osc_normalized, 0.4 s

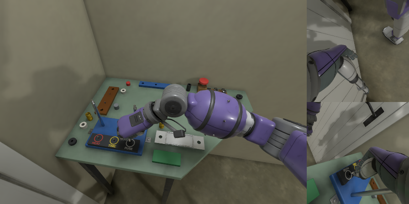R 427 -17 879, 28 16 -95, -7 99 15, 0, tips 16 39 125, 16 56 126, 6 44 71, -10 40 63. L -34 331 403, -62 17 -76, -78 -7 62, 96, tips 15 12 123, 21 -106 124, 4 -106 125, -13 -107 122. Base. Head -17 46. Camera 164 -24 1313, 66 -20 -72, -29 -96 0

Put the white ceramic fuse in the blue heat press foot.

[-0.003, -0.012, -0.026, 0.036, -0.026, 0.001, 1.00, 0.000, 0.000, 0.000, 0.000, 0.000, 0.000, 0.000, 0.000, 0.000, 0.000, 0.000, 0.000, 0.000, 0.000, 0.000, 0.000, 0.000, 0.000, -1.00, 0.000, 0.000, 0.000, 0.000, 0.000, 0.000, 0.000, 0.000, 0.000, 0.000, 0.000, 0.000, 0.000, 0.000, 0.000, 0.000, 0.000]
